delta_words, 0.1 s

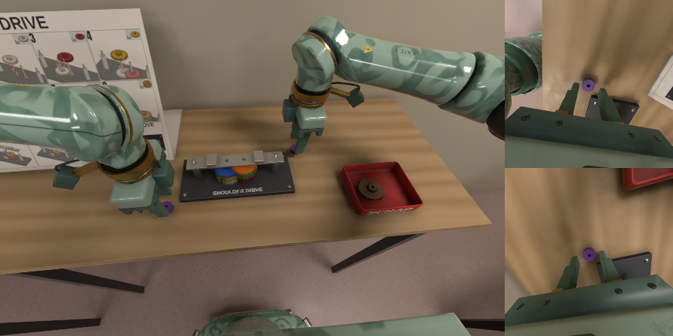R 109 368 336, 0 100 0, 9 0 -100, 37. L -175 368 177, 0 100 1, -9 -1 100, 36. Base. Camera 404, 0 82 57, 100 0 0

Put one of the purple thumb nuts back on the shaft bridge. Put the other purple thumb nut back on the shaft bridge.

R down 9 away 1 L down 8 tipaway 0 B500500500
